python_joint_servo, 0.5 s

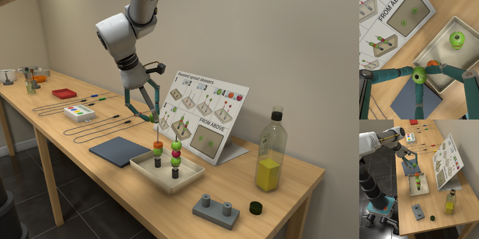R joints 114 25 -113 116 -101 54 61, 478 62 190, 37 26 -89, -74 -50 -46, 25, tips 0 -19 199, 17 9 198, -17 10 199. Torso joints 428. Camera 288 -672 474, 33 87 -36, 93 -36 0
arm.servo_j([1.994, 0.438, -1.977, 2.021, -1.755, 0.947, 1.071])
arm.gripper.move(0.025)
arm.move_thumb(0.000, -0.019, 0.199)
arm.move_index(0.017, 0.009, 0.198)
arm.move_middle(-0.017, 0.010, 0.199)
torso.move(0.428)

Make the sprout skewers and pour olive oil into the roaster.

arm.servo_j([1.946, 0.433, -2.007, 1.990, -1.809, 0.917, 1.068])
arm.gripper.move(0.011)
arm.move_thumb(0.000, -0.015, 0.198)
arm.move_index(0.010, 0.006, 0.196)
arm.move_middle(-0.011, 0.008, 0.198)
